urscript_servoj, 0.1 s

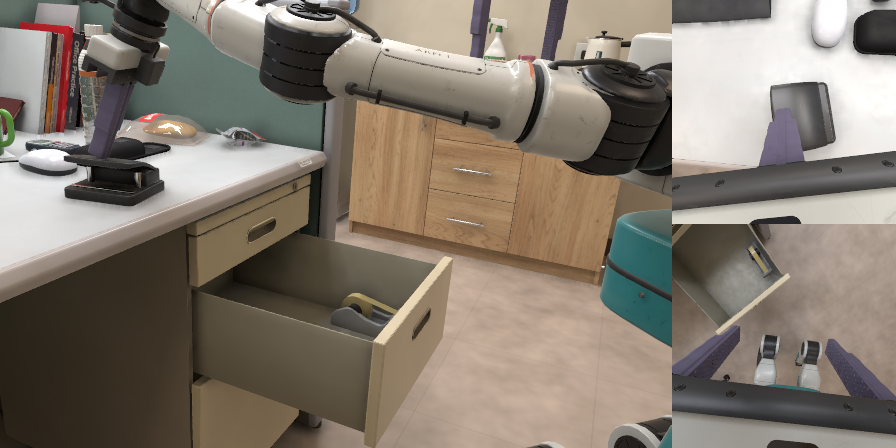R joints 129 -13 -94 43 -54 109 -119, 432 84 579, 0 0 -100, 0 -100 0, 128. L joints 109 68 -94 47 73 -87 -146, 493 729 422, 21 32 -93, 84 -54 1, 0. Torso joints 114. Camera -418 703 619, 88 -34 -33, -34 -94 6
servoj([2.2572, -0.2274, -1.6331, 0.7456, -0.9399, 1.8991, -2.0812]) # right
rq_move(0) # right
servoj([1.9057, 1.1861, -1.6383, 0.8178, 1.2780, -1.5098, -2.5441]) # left
rq_move(255) # left
set_torso([0.114])

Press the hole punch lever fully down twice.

servoj([2.2581, -0.2285, -1.6328, 0.7442, -0.9397, 1.8998, -2.0813]) # right
servoj([1.9304, 1.1503, -1.6272, 0.7685, 1.2662, -1.5433, -2.5669]) # left
